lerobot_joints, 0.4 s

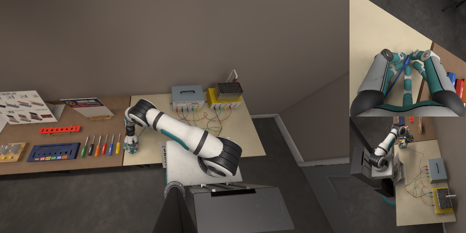R joints -57 81 71 -134 -58 138, 209 515 822, -66 10 -74, 37 91 -21, 24, tips 0 -20 146, 19 -6 146, 12 17 147, -11 15 146, -18 -7 146. Torso joints 866. Base. Camera 5 186 1792, 45 -3 -89, -7 -100 0
{"j1.pos": -57.1, "j2.pos": 81.2, "j3.pos": 70.7, "j4.pos": -134.0, "j5.pos": -58.3, "j6.pos": 138.1, "grip.pos": 15, "thumb_x.pos": 0.0, "thumb_y.pos": -20.3, "thumb_z.pos": 146.3, "index_x.pos": 19.1, "index_y.pos": -6.3, "index_z.pos": 146.4, "middle_x.pos": 11.9, "middle_y.pos": 16.7, "middle_z.pos": 146.8, "ring_x.pos": -10.7, "ring_y.pos": 15.3, "ring_z.pos": 145.7, "little_x.pos": -17.8, "little_y.pos": -6.7, "little_z.pos": 145.7, "t1.pos": 866.0, "forward.pos": 0.0, "left.pos": 0.0, "turn_left.pos": 0.0}

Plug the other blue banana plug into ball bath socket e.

{"j1.pos": -57.0, "j2.pos": 81.3, "j3.pos": 70.7, "j4.pos": -134.0, "j5.pos": -58.4, "j6.pos": 138.0, "grip.pos": 11, "thumb_x.pos": 0.0, "thumb_y.pos": -15.3, "thumb_z.pos": 146.3, "index_x.pos": 14.1, "index_y.pos": -4.3, "index_z.pos": 146.4, "middle_x.pos": 8.8, "middle_y.pos": 11.7, "middle_z.pos": 146.8, "ring_x.pos": -9.7, "ring_y.pos": 12.5, "ring_z.pos": 146.8, "little_x.pos": -14.8, "little_y.pos": -4.4, "little_z.pos": 146.7, "t1.pos": 865.9, "forward.pos": 0.1, "left.pos": 0.0, "turn_left.pos": 0.0}
